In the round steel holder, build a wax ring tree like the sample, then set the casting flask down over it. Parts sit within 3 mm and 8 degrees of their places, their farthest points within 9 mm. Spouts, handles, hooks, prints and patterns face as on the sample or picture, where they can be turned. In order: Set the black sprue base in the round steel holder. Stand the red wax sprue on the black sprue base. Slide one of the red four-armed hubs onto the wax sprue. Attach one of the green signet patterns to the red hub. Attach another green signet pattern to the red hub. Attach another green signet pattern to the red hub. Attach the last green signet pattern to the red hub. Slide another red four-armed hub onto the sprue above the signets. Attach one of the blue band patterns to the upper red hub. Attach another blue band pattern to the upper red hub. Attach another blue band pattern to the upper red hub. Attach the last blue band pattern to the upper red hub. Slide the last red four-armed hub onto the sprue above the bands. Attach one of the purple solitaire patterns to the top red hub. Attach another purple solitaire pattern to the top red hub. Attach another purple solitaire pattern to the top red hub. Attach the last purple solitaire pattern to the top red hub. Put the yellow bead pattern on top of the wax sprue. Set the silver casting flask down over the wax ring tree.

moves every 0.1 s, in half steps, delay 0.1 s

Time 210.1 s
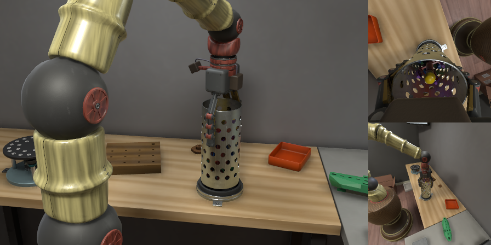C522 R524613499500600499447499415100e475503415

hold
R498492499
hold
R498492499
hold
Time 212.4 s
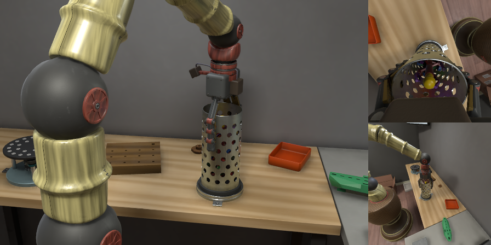C522 R524616499500600499447499415100e476504417

R499514497
R499516497
R499516497499500502500
R499518497
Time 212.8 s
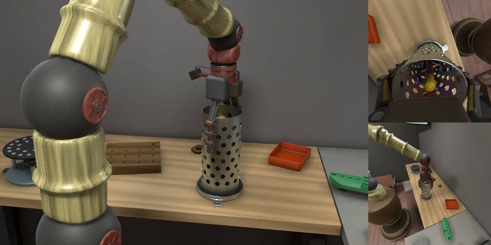C522 R524617499500600499447499415100e477504417

R499520497
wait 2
R499512497499500502520
R499500497
R499496497
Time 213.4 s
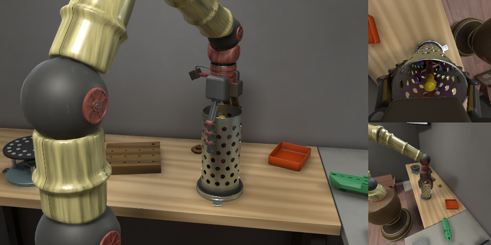C522 R524617499500600499447499415100e477504417

hold
hold
hold
hold
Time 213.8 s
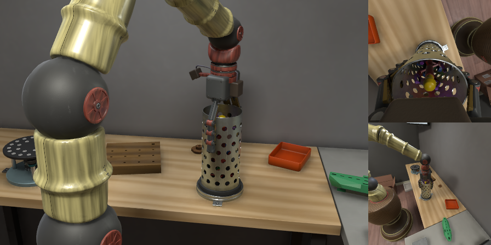C522 R524617499500600499447499415101e476504417

hold
hold
hold
hold
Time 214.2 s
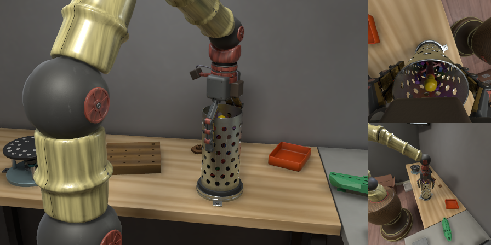C522 R524617499499600499447499415120e477504417

hold
hold
hold
R498496495
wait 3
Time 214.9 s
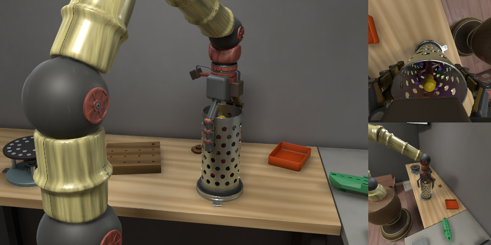C522 R524617499499600499447499415120e477504417

R498476499500500500512
R498452499
R497430497
R498420495
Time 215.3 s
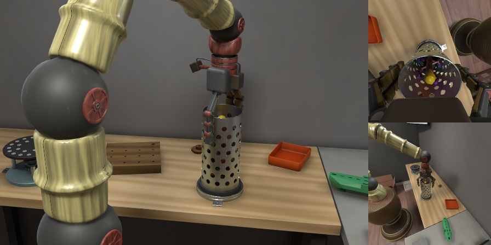C522 R524609499499600499447498415121e475502414

R499414497
R499416497
R498416499
R498420499
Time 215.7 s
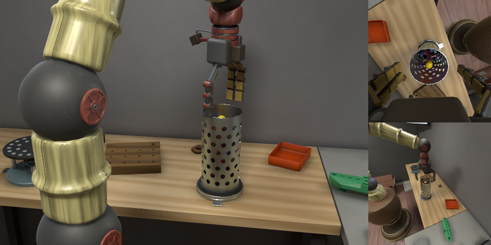C522 R524591499499600499447499415132e473500410

R497432497
R497448497
R497470497
R499488497
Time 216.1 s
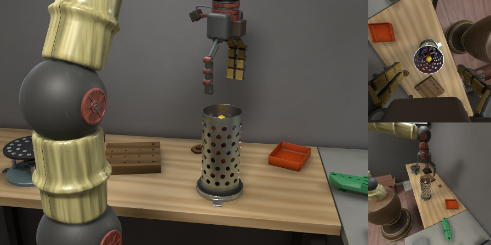C522 R524580499499600499447499415132e472499409

hold
hold
hold
hold
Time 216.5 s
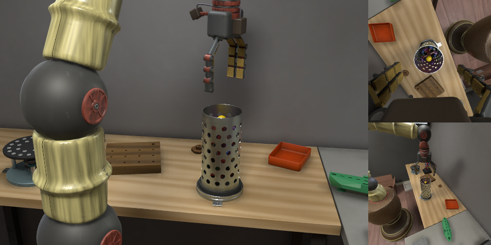C522 R524580499499600499447498415132e472499409

hold
hold
hold
hold
